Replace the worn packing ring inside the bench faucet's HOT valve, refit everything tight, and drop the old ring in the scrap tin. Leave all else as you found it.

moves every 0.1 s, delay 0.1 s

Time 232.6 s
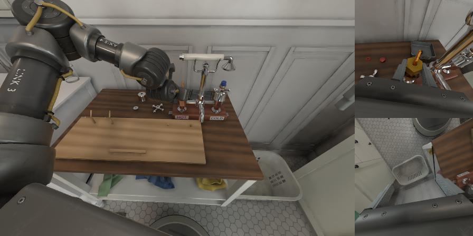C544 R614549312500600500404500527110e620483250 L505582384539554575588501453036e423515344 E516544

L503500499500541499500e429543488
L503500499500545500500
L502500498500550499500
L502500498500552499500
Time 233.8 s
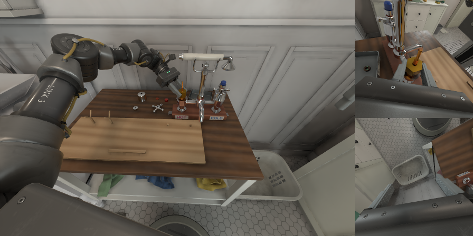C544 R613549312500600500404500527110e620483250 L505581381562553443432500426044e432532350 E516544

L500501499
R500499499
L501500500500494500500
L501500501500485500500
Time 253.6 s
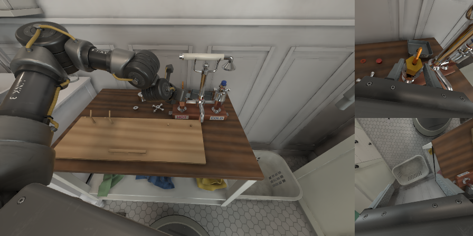C544 R614549312500600500404500527110e620482250 L505583384537553576590499457051e428519345 E516544

Le538477492
L499499501500496501500
L500499500
L500500500499505501500
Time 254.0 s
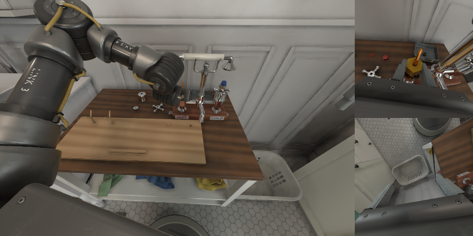C544 R614549312500600500404500527110e620483250 L505583384526552581595500469036e438513344 E516544

L501500500499513501500
L502501499499522501500
L502501499499528501500
L502501499499532500500
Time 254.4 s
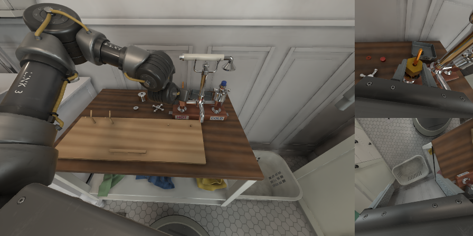C544 R614549312500600500404500527110e620483250 L505583384541553575587500452036e417523345 E516544

L502501499498538500500
L502501498499544501500e443534485
L502501498499549500500
L502501498499551500500
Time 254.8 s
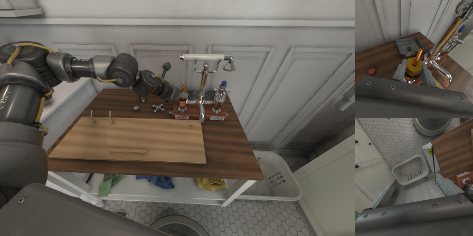C544 R614549312500600500404500527110e621483250 L506583383573553544551500414036e394537341 E516544

L502501497499552500500
L501501498499551500500
L501502498499551500500
R499500500 L500502498499549500500
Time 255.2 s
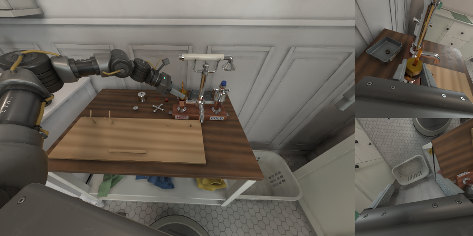C544 R614549312500600500404500527110e620483250 L506583382585553494493500400036e398538343 E516544

L499501498499544500500
L499501499500534500500
L499500500500524500500
L500500500500512501500
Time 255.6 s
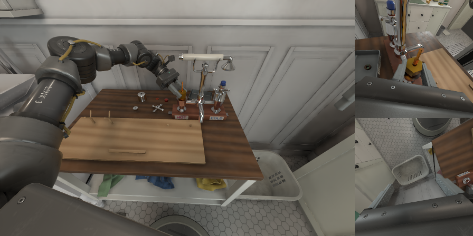C544 R613550313500600500404500527110e619483250 L505583381567553447438500422036e426533350 E516544

hold
R500499500 L500500501
hold
L500500501500500501515
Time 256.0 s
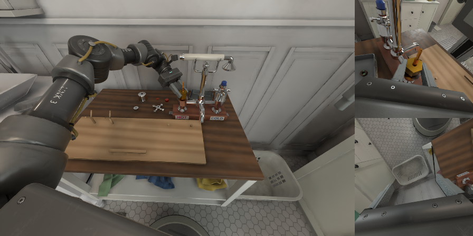C544 R614549313500600500404500527110e620483250 L506583381561553441430500429036e435533350 E516544

hold
hold
hold
hold
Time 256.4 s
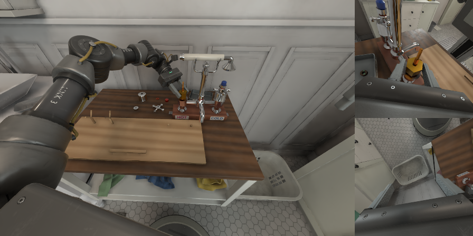C544 R614549313500600500404500527110e620483250 L506583381560553441430500429051e435533350 E516544

L500500500500493500500
L500500500500484500500
L500500501500472500500
L500500502500461500500e420514487
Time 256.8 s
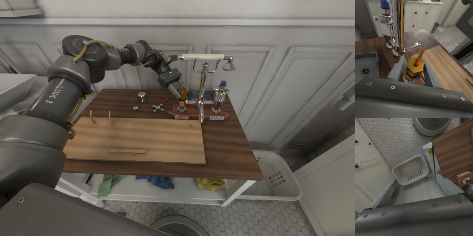C544 R614550313500600500404500527110e620483250 L506583381565553446437500423051e429533350 E516544

L500500503500453500500
L500498503500449499500
R500500499 L500497503501447499500e447510479
L499498503500447500500
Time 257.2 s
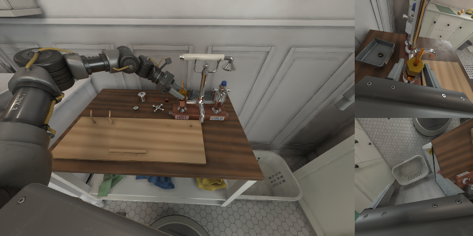C544 R614549313500600500404500527110e620483250 L507583382584554490488500401051e401539344 E516544

L499499503500446500500
L498500503500445500500
L498500503501450500500
L499498503501458500500
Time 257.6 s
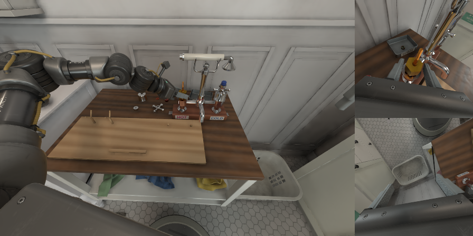C544 R614549312500600500404500527110e620483250 L506583383566554553563499422051e401534343 E516544

L499499502501464501500
L499499502501469501500
L499498502501473501470e586454495
L499498502501481501500
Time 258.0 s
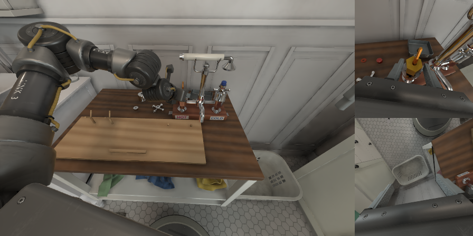C544 R614549312500600500404500527110e620482250 L505583383540553575589499454051e421523346 E516544

L498498502501489501500
hold
L500500500
L501500500500506501500e483503501
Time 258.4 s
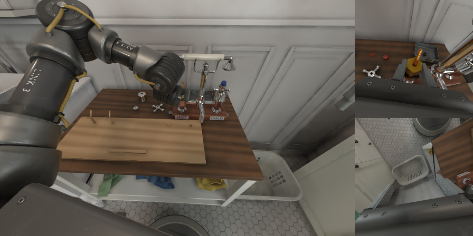C544 R614549312500600500404500527110e620483250 L505582384526553581595500470036e437514344 E516544

L501501500500515501500
L502501499499524500500
L502502499499529500500
L502502499499532500500
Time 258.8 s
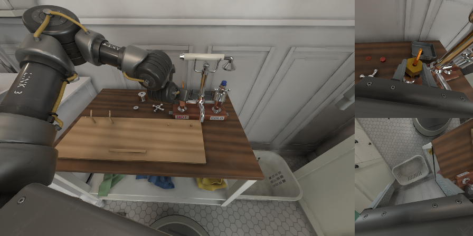C544 R614549312500600500404500527110e620483250 L505582384538553576589501454036e424519345 E516544

L502502499499537500500e429541487
L502501498499544499500
L502501498499549499500
L502501498499552499500
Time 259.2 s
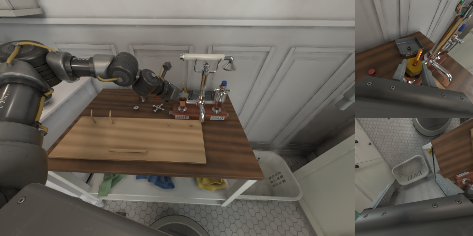C544 R614549312500600501404500527110e620483250 L506582384573554543550501413036e394537341 E516544

L502501497499552499500e513503507
L502502498499552499500
L501502498499551500500
L500502498499548500500
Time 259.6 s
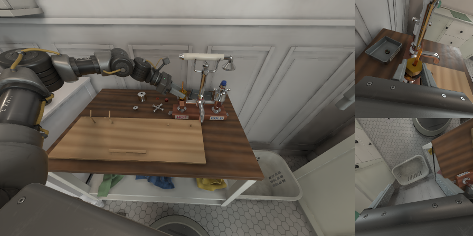C544 R614549312500600500404500527110e620482250 L506582382583554485482501402036e405536345 E516544

R499500501 L500502499499542500500
L499501499499533500500
L499501500499522500515
L500501500499511500500
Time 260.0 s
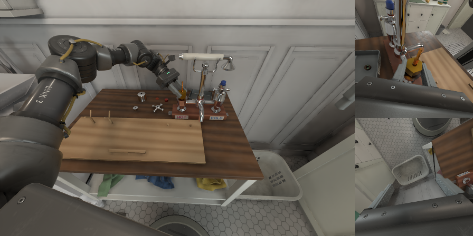C544 R613549313500600500404500527110e619482250 L505582381564553444434501425036e431532350 E516544

hold
R499499499
hold
R501500499 L501499500
